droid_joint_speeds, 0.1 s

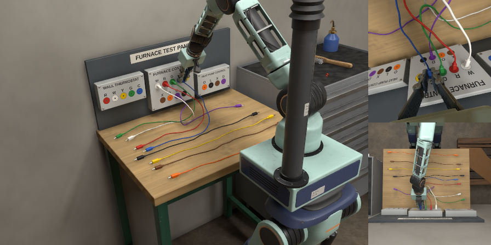R joints -15 38 -23 93 43 20 -37, 723 -9 167, 58 0 -82, -1 100 0, 11. Torso joints 407. Base. Camera -622 742 785, 77 -42 -48, -51 -86 -6

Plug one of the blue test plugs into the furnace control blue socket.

[0.00, 0.01, 0.00, -0.01, 0.00, 0.01, 0.00, 0.81, 0.000, -0.003, 0.000, 0.00]
